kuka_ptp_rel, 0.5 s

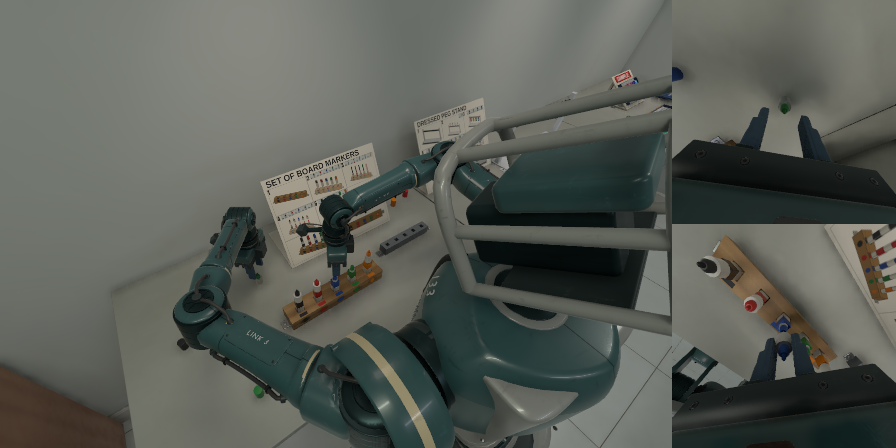R joints 97 4 -100 91 -83 80 -155, 403 60 142, 0 0 -100, 87 -50 0, 21. L joints 83 33 -94 66 88 -81 79, 575 238 71, -1 0 -100, 72 -70 -1, 42. Torso joints 390. Base. Camera -17 331 811, 59 -38 -71, -54 -84 0

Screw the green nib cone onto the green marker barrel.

R: PTP_REL {A1 -0.79, A2 -0.78, A3 -0.54, A4 -0.91, A5 -0.66, A6 -0.56, A7 -0.36}
R: GRIP(19.0)
L: PTP_REL {A1 -0.04, A2 0.05, A3 0.02, A4 -0.05, A5 0.03, A6 0.05, A7 -0.10}
